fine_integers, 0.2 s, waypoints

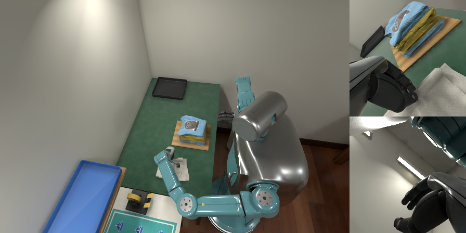R 192 -296 221, 100 -1 -8, 8 1 100, 28, tips 15 25 124, 21 68 125, 4 68 125. L 487 -74 70, -1 1 -100, 9 100 1, 0, tips 17 -42 122, 21 -56 125, 4 -53 123. Base. Camera 356 466 1195, 10 -61 -78, -99 -9 -5
19234,-29620,22142,12678,12696,11604,2786,1519,2538,12416,2101,6814,12538,404,6833,12542,48743,-7392,6961,-1361,-31321,-224,0,1710,-4200,12241,2061,-5647,12506,424,-5311,12347,0,0,0

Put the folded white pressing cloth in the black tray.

19244,-29643,22129,12680,12695,11605,2791,1508,2550,12416,2105,6827,12514,402,6830,12546,48689,-7480,6966,-1365,-31391,-140,0,1717,-5222,11807,2010,-4633,12107,439,-5200,12318,-4,-11,-4
